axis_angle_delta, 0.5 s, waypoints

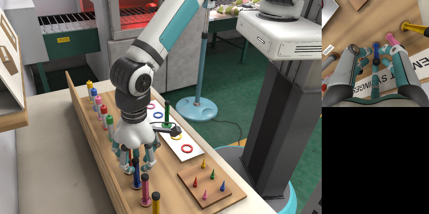R 578 430 108, 0 0 -100, 92 39 0, 36, tips 0 -26 147, 25 -8 147, 15 21 146, -15 21 147, -25 -8 146. Base. Camera 554 879 588, -7 -82 -56, -100 8 1

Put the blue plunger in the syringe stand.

position: 0.0 0.0 -0.1; gripper: 2.5; thumb: 0.0 0.7 0.0; index: -0.7 0.3 0.0; middle: -0.4 -0.6 0.0; ring: 0.4 -0.6 0.0; little: 0.7 0.3 0.0
base: 0.0 0.0 0.0
